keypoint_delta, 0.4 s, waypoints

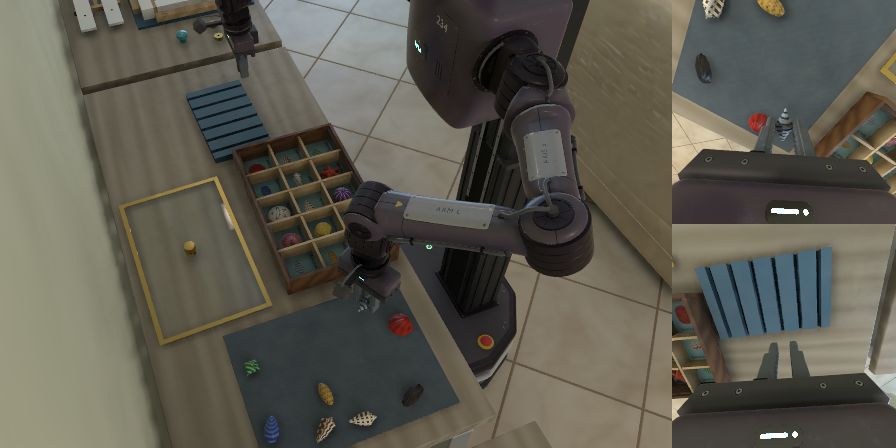R -228 1066 1330, 0 100 0, -37 0 93, 16. L 64 1094 675, 0 100 0, -77 0 64, 24. Base. Camera 1198, 0 79 62, 100 0 0

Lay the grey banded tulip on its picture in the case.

R500500501 L416499591493501471505501528 B500500500
